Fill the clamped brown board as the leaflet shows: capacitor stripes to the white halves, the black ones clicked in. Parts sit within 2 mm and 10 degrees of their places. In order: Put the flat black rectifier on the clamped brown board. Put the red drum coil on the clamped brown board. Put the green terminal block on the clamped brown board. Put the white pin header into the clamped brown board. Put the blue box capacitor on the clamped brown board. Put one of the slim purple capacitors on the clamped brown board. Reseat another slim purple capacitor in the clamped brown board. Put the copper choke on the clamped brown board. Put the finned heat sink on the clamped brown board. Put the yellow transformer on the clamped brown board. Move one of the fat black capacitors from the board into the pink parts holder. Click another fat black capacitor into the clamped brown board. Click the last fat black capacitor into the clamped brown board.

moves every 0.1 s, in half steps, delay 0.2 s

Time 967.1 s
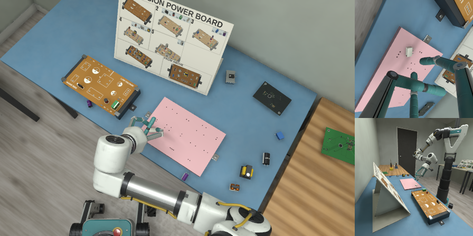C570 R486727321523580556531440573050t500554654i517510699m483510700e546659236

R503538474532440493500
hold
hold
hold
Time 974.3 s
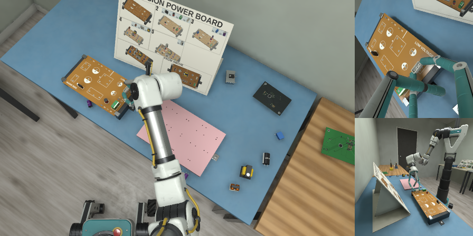C570 R460728363446576536567565464050t500554654i518511700m482508700e505681245

R498510496
hold
R499502498
hold
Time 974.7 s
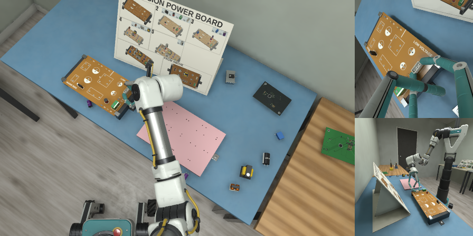C570 R460730362445576536567565464050t500554654i518511700m482508700e505681245

R497498499
hold
hold
R497502499
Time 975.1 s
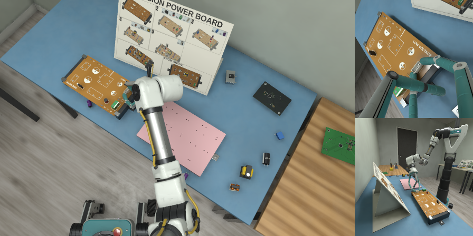C570 R460730363445576536567565464050t500554654i518511700m482508700e505681245

R499506498
hold
hold
hold
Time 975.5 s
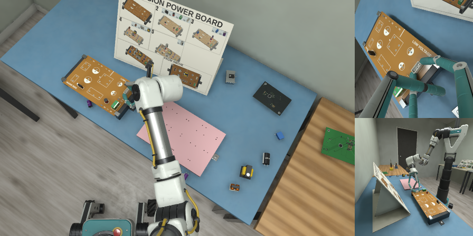C570 R460731363445576536567565464050t500554654i517511700m482508700e505681245

Ri503502500m497502500
hold
Ri503502500m498502499
Rm497502500
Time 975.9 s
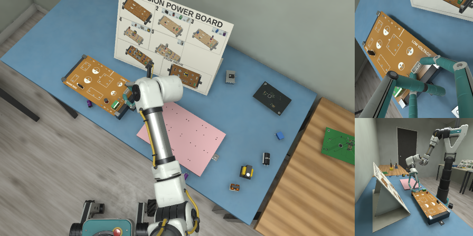C570 R460731363445576536567565464053t500554654i519512700m480509700e505681245

Rm498501500
hold
Ri500499500m499501501
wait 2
R496484497i499500500m500502501
R496468497
R497434499m500501500
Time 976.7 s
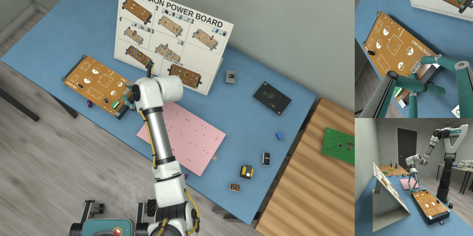C570 R460731363445576536567565464055t500554654i520511700m479510700e505681245

R499406498i501500500e520488515
R499388498e524486522
R498382496m500500499e522484527
R496380497i501501500e517482532
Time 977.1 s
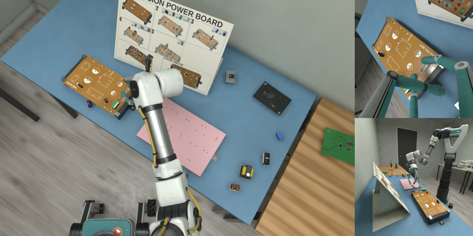C570 R460717363446576536567565464055t500554654i520512700m478512700e507680246

R497380499
R497382499
R497380499
R496380497
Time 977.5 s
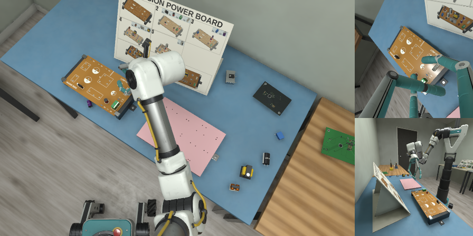C570 R460696363446576536567565464056t500554654i521512700m479512699e510677252

R498388496
R498422496
R499458498
R497486499
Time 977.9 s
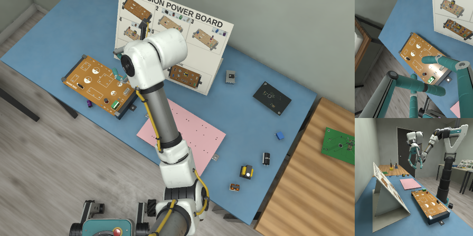C570 R460678362446576536567565464056t500554654i521512700m479512699e511673260

hold
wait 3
R498502496
R498512496e497514499
R499526498e492532502
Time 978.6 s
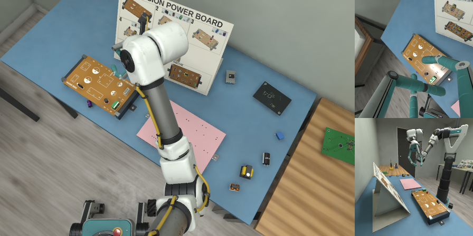C570 R460676363446576536567565464056t500554654i521512700m479512699e511672261

R497542499e486550502
R497556499e484558499
R497560499e485560496
R498558496e488558497
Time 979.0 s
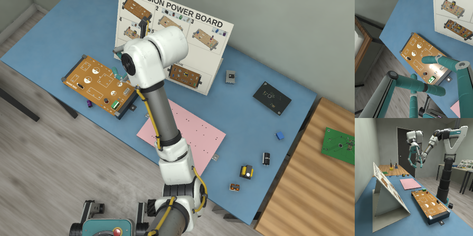C570 R460682363445576536567565464056t500554654i521512700m479512699e508680261

R496552497e489556501
R497548499e490554503
R499546498e491554504
R499548498e491554504
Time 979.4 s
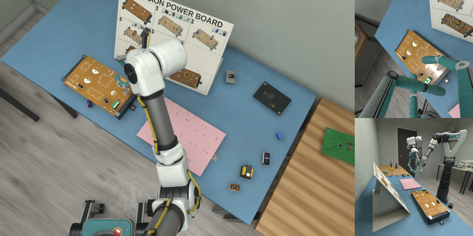C570 R460692362445576536567565464056t500554654i521512700m479512699e506690260

R499548498e489556505
R497548499e487556506
R496546497e486556507
R496542497e485556510
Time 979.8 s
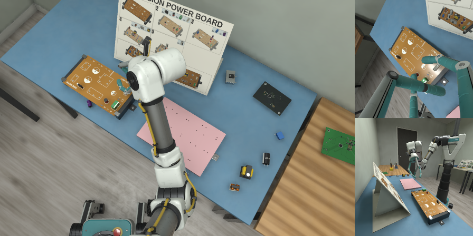C570 R460701363445576536567565464056t500554654i521512700m479512699e504700261

R499528498e482550513
Re484530512
hold
hold
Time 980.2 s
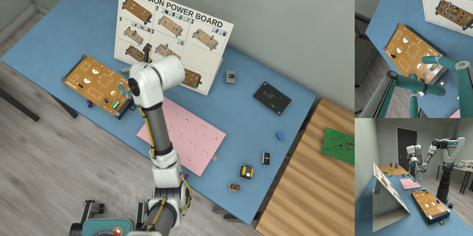C570 R460708363445576536567565464056t500554654i521512700m479512699e501709263

hold
hold
hold
R496498497 B500499501
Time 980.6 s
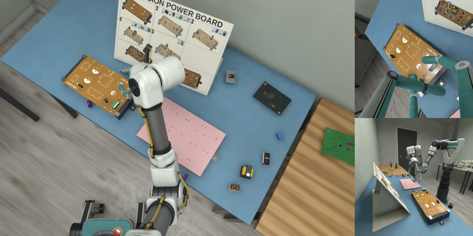C570 R460708363445576536567565464056t500554654i521512700m479512699e500709263

B499493508
B498481521
B497469536
B496458548
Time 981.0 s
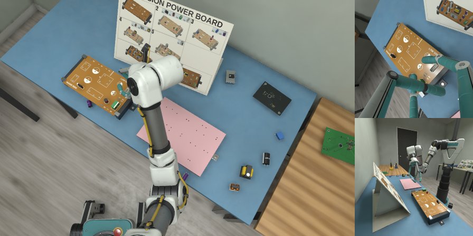C570 R457708363445576534568565466056t500554654i521512700m479512699e502709265

B495449558
B495442566
B495439571
B495438572
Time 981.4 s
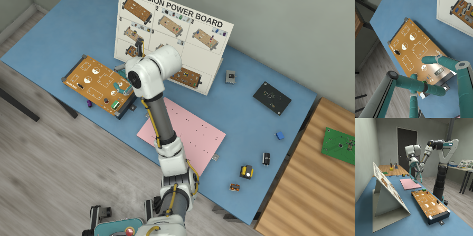C570 R454708364440576524573565478056t500554654i521512700m479512699e514709275

B496440571
B496443567
B496449560
B496457550
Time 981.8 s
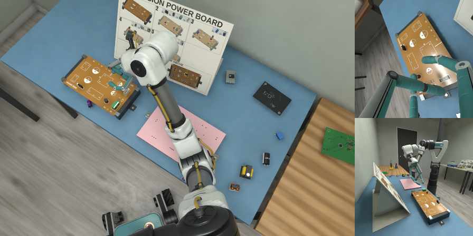C570 R448708366436576511576565494056t500554654i521512700m479512699e524709291

B497468538
B498479525
B499491511
hold
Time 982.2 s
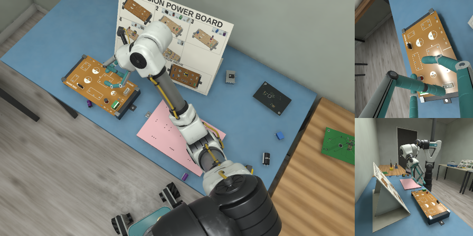C570 R444708366435576503576565503056t500554654i521512700m479512699e528709301

hold
hold
hold
hold
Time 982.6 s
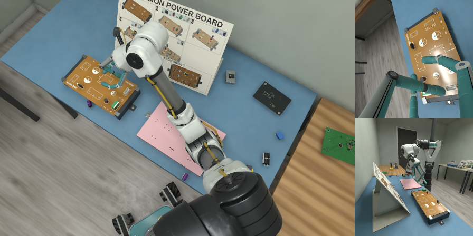C570 R442708365435576503576565504056t500554654i521512700m479512699e528709301

R502498499e520496508 B500500500
Re551486524
R499496498e583474540
Re601462549
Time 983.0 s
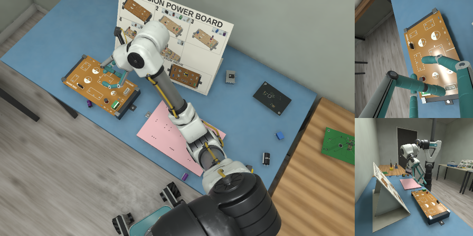C570 R442708365435576503576565504056t500554654i521512700m479512699e531708302

Re604452550
Re599446550
Re594438548
Re589432546
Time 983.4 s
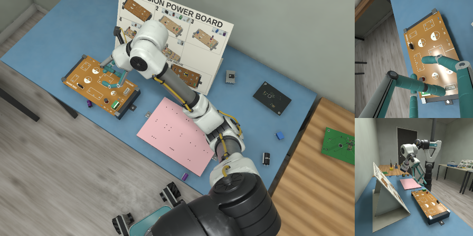C570 R442708365435576503576565504056t500554654i521512700m479512699e548700311

Re582426545
R500498496e574424544
Re566420541
Re559418540
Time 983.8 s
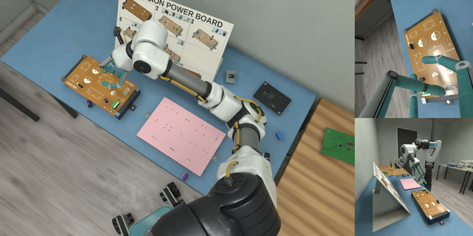C570 R442708365435576503576565504056t500554654i521512700m479512699e562688319

Re547426533
R501498497
hold
hold
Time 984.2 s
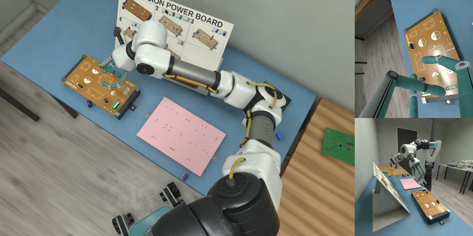C570 R442708365435576503576565504056t500554654i521512700m479512699e570676325

hold
hold
Re494516492
Re486530485
R509496496501494497500e488530484
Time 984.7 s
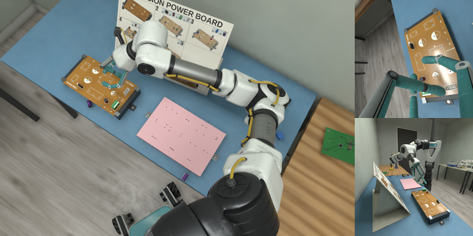C570 R442708365435576503576565504056t500554654i521512700m479512699e570676325

R548486488502470490500e513490500
R591476481503442483500e536450516
R623474474504424480500e548430521
R634482469505416478500
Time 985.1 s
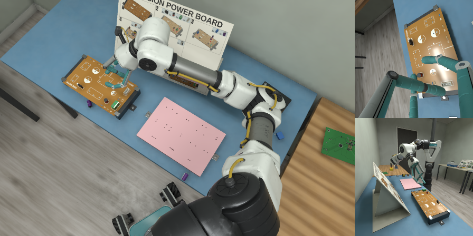C570 R450707363439579494577561516056t500554654i521512700m479512699e571676325

R636490464509412478500
R635492462512410479500
R635492462515410480500
R634494460516412481500
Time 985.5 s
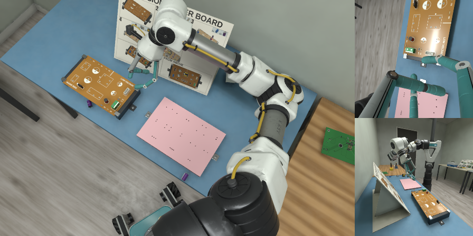C570 R474706357458587472566550557056t500554654i521512700m479512699e579665327

R634494460518412482500e553440490
R635496458520412486500e565430482
R637494457522412490500
R638496454523412491500
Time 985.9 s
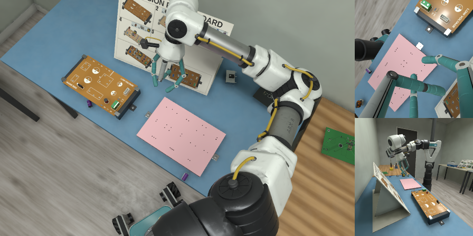C570 R500705350484593467530536588056t500554654i521512700m479512699e588655325

R638496454522412496500
R638496454524412500500
R636496455521416503500
R631496455520418504500
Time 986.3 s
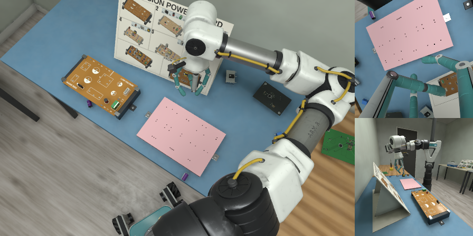C570 R526706343501598478481522596056t500554654i521512700m479512699e605639315

R629496458519420507500
R627496459518420509500
R603494466514438511500e509326380
R566496475508462507500e489376426
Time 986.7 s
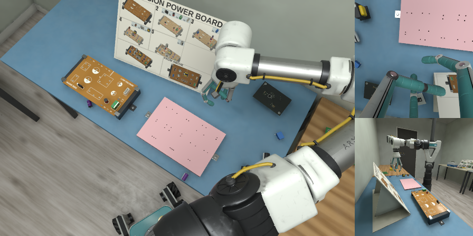C570 R549706337505600492437510577056t500554654i521512700m479512699e617604294

R532496489504480505500e476410467
R517498494501488502500e465420492
R522498485499494503500e430382502
R525498479498496505500e379342520
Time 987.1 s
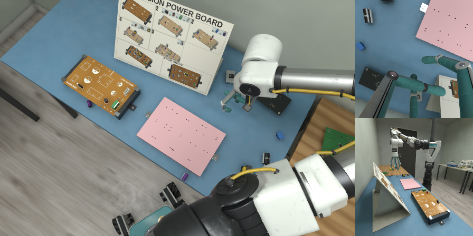C570 R558706335502600496423504564056t500554654i521512700m479512699e614584284

R519494489502494504500e321324548
R504494505504488500500e294352570
R500496509506486499500e341412561
R504500503505488502500e412462533
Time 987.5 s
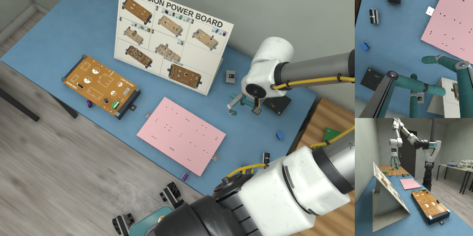C570 R562705333501600496421503561056t500554654i521512700m479512699e587556291

R513500496504490503500e468488511
R518500491502490504500e490496503
R517498494502490504500
R514498493501492502500e507502497
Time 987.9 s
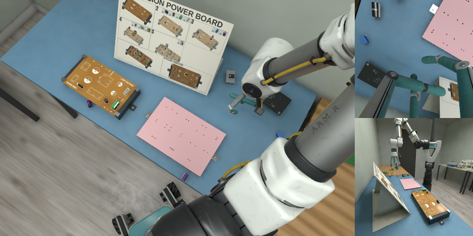C570 R563706333501600498417501555056t500554654i521512700m479512699e573550295

R514498493501492502500e510502497
R515498490503492501500
R514498493503490501500
R514498491503490501500
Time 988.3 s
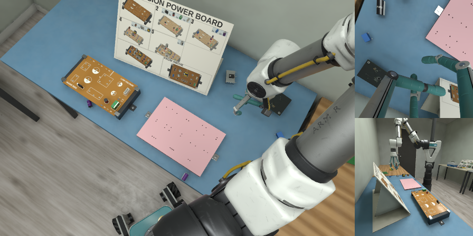C570 R566706333499600499414500551056t500554654i521512700m479512699e574549294

R516498492501490502500
R542496486503476507500
R580496477505454511500
R612498466508436516500e655566375
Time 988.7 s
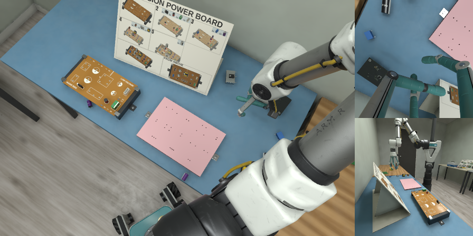C570 R570705332498600500410498543056t500554654i521512700m479512699e579550290

R627500464505426520500e649584367
R625508465502424519500e628596383
R615534467500428518500e606604425
R603562470499434516500e585606470
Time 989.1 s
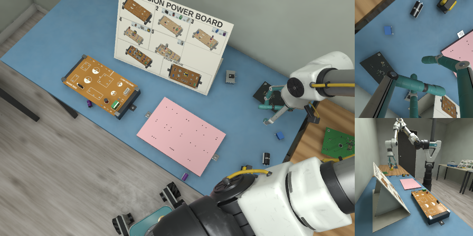C570 R590706327486599501401486504056t500554654i521512700m479512699e604562267

R582588476499448512500
R558600483499462507500
R537606489499476503500
R523598493498484501500
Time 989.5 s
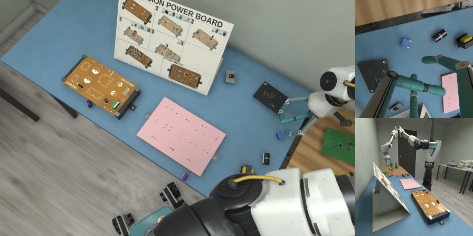C570 R605719322477597494407476472056t500554654i521512700m479512699e617579264

R512566497
R504530498
hold
hold
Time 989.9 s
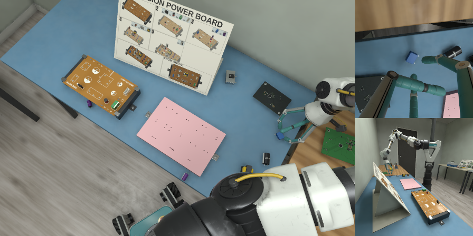C570 R608733322476597492410475465056t500554654i521512700m479512699e620588271

hold
R499498498
Ri502501500m498501500
hold
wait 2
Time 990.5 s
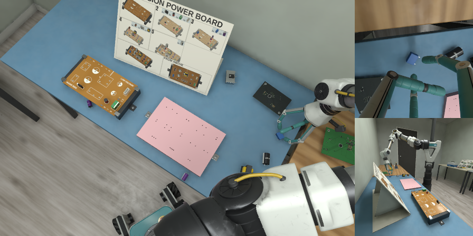C570 R608733322477597492409476465059t500554654i523513700m477513699e620588271

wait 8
R497498499
R496498500
hold
hold
hold
R506514499494500512500
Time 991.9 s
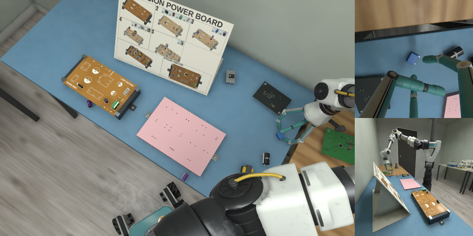C570 R608733322477597492409476465059t500554654i523514700m477513699e620588271

R512530503490500525500
R514544507488500535500
R512546507489500536500
R505542506492500526500
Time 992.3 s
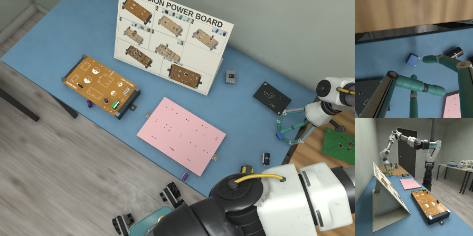C570 R609736322469594488412467467059t500554654i523514700m477513699e623597273

R499534503
R496522497
hold
hold
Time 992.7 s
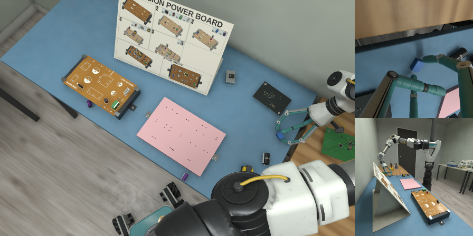C570 R609743323455588484418453468059t500554654i523514700m477513699e624607277

hold
Ri496498500m503499501
hold
Rm503498500
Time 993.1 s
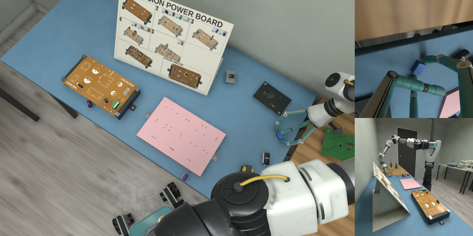C570 R609744322456588484418453468058t500554654i523513700m477513700e624607277

Ri497497500m504497499
Ri497497500m504497499
Ri498496500m504498500
Ri497495499
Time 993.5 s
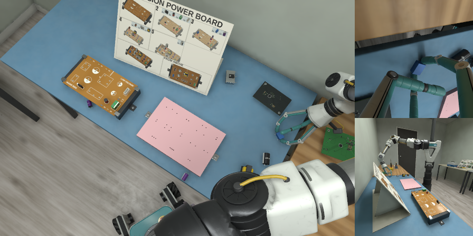C570 R609744322456588484418453469053t500554654i520512700m481510699e624607277

Rm503499500
Ri496494498m504499500
Ri495495499
Rm505499500
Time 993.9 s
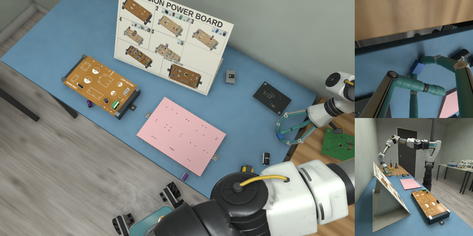C570 R609744322456588484418453469052t500554654i520510700m482510700e624607277

Ri496497499
Ri497498499m506499499
Rm504499499
R497496499
